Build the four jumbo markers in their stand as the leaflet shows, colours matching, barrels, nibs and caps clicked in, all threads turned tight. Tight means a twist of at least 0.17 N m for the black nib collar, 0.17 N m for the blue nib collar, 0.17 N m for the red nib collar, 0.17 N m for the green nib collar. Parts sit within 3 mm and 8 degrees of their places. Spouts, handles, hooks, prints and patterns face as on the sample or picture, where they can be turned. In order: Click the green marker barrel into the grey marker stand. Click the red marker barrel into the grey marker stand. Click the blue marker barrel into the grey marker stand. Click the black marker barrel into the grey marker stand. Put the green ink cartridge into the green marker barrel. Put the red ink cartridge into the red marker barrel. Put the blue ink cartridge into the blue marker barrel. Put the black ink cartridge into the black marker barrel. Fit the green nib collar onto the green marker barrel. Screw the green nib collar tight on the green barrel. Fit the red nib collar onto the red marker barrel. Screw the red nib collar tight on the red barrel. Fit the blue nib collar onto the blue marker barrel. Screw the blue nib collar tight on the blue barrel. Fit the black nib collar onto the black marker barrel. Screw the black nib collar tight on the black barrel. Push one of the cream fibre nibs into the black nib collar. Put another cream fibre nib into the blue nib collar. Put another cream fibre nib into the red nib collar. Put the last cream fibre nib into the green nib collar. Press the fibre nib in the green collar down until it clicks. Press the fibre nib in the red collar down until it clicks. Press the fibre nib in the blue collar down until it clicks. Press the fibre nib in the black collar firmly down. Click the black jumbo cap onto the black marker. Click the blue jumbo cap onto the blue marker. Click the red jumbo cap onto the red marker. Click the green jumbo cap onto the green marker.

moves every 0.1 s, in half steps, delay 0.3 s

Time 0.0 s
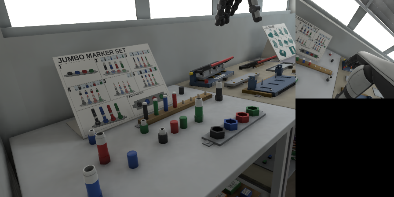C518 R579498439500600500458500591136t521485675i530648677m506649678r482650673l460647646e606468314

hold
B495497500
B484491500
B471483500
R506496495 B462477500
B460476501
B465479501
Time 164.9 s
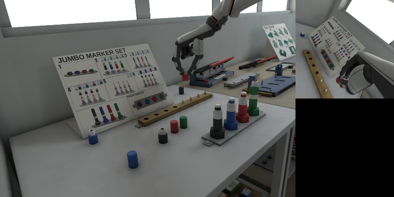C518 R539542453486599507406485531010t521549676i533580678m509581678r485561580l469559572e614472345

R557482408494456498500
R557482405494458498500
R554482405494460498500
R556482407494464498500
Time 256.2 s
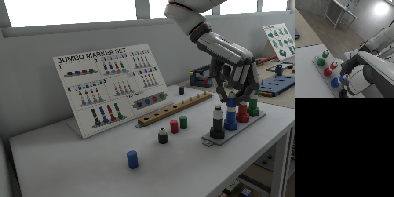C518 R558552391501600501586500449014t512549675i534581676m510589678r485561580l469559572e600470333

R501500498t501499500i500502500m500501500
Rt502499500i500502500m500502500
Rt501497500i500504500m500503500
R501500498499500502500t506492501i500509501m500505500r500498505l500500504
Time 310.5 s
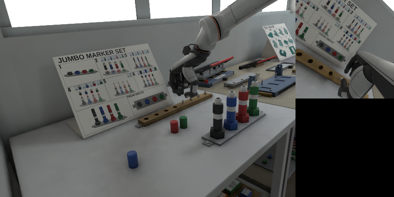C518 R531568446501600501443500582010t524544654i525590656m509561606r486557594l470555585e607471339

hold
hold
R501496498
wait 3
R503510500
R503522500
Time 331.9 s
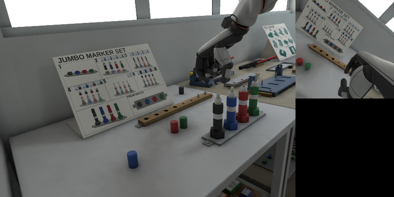C518 R553554432501600498442502582010t524544655i525589657m509562606r486557594l470556585e619464322

R493540580
R494530551
R497520528
hold
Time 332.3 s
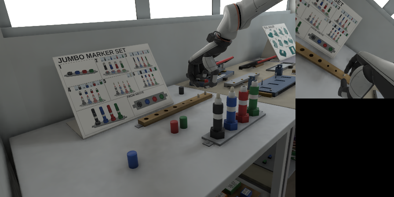C518 R551564455501600498442502582010t524544655i525589657m509562606r486557594l470556585e612471342

hold
R501498498
hold
R501502498
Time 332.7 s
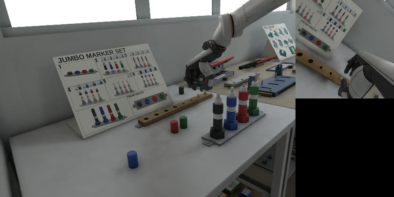C518 R550568461501600499442501582010t524544655i525589657m509562606r486557594l470556585e611473346

R501510498
R501522498
R501526498
R501522498
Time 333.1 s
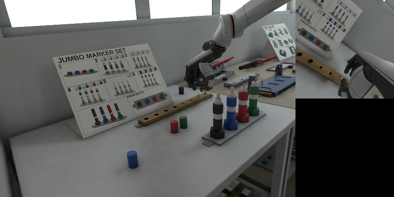C518 R550568461500600500442500582010t524544655i525589657m509562606r486557594l470556585e611473346

R501510498
hold
hold
hold
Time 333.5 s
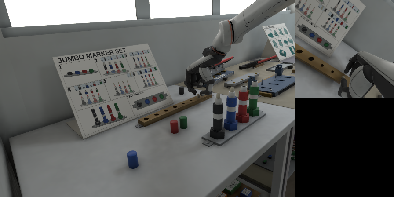C518 R550573461500600500442500582010t524544655i525589657m509562606r486557594l470556585e610473347

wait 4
Rt500507500i500494500
hold
Rt500506500i501494500
Ri501494499
Ri501494499
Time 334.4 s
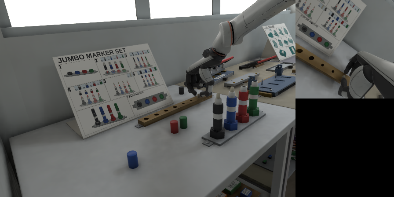C518 R550574461500600500442500582003t524549655i525585657m509562605r486557594l470556585e610473347

Rt500502500i500494500
Rt500503500i500495500
Rt500500499i500499499
Rt501503498i501497498m500500498r500500498l500500498
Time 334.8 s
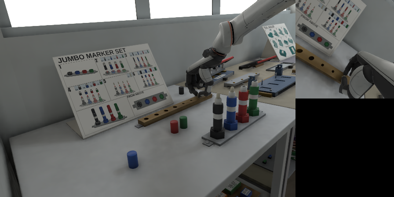C518 R550574461500600500442500582000t524552655i526578657m509562605r486557594l470556585e610473347

Rt501506496i501495496m500499495r500500496l501500496
Rt501507497i501494496r500500496
Rt501507497i501493497m500500495r500500496l501501496
Rm500500495r500500496l501501496
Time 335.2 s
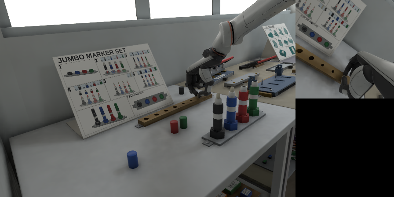C518 R550574461500600500442500582000t525552654i526577657m509562604r486557593l470556584e610473347

Rm500500496r500501496
Rm500500496r500501496l500501497
R501492498m500500496r500501496l500501497
R501484498m500500496r500501496l500501497
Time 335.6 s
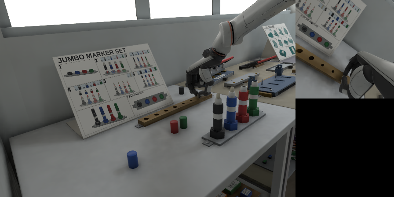C518 R550574461500600500442500582000t524553654i526577656m509562597r486557587l470557578e610473347

R502474497m500501496r500501497l500501497
R502464497r499501497
R506452489m500502498r499502498l500501498
R510438473
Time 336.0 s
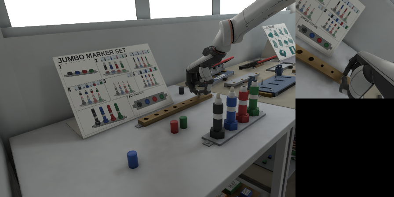C518 R550572460500600500442500582000t524553654i526577657m509562592r486558582l470558574e610473347

R519430452
R529430429r500502499
R536436409
R540442400
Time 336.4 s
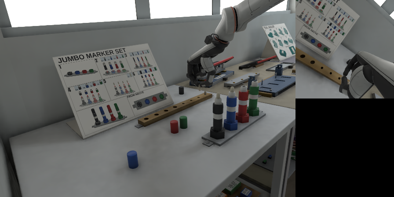C518 R552558455500600501443499582000t524553654i526577657m509564589r486560580l469560572e614469338

R542450394
R542458394
R542462394
R540464397
